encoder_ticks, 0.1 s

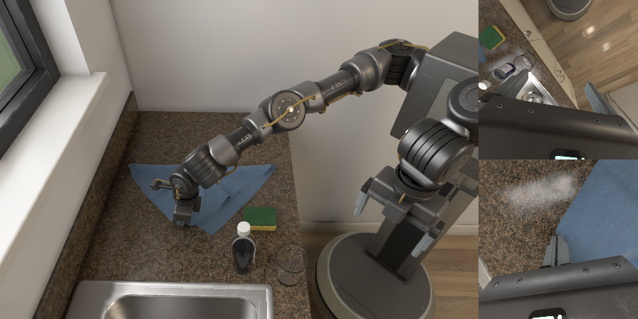R joints 87 18 -134 22 -61 28 -29, 708 -466 20, 13 -17 -98, -70 -71 3, 2. L joints 142 -11 -140 85 -29 56 -166, 528 -3 307, 0 0 -100, 0 100 0, 110. Torso joints 798. Camera 974 50 850, -49 -50 -72, -72 69 1
3042,2253,522,2300,1354,2371,1718,2,3667,1919,453,3013,1723,2680,163,110,798

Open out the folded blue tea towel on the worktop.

3087,2302,596,2382,1305,2292,1694,0,3668,1920,453,3015,1723,2679,163,110,799
